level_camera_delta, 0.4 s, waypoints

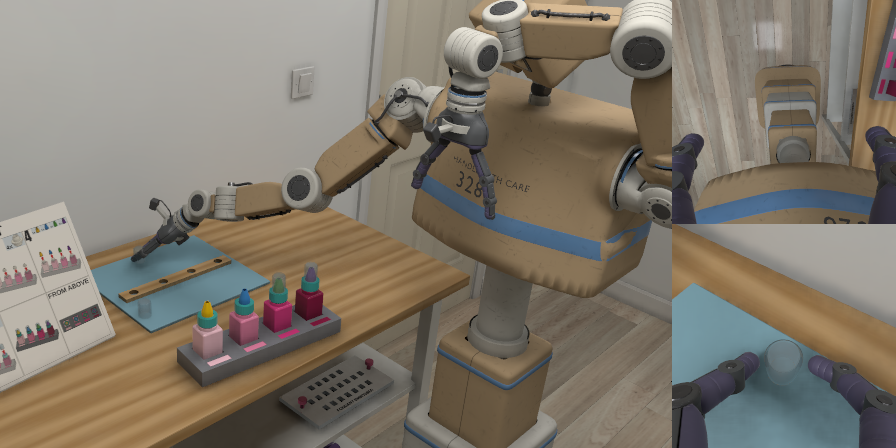R -415 939 1707, -71 68 18, 24 0 97, 39, tips 0 -28 146, 0 27 146. L 226 504 1171, 0 100 0, -71 0 70, 126, tips 0 75 146, 0 -74 147. Base. Camera 973, 3 44 90, 100 -7 0

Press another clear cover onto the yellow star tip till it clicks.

R499499500500500500501t500500500i500501500 L500500500
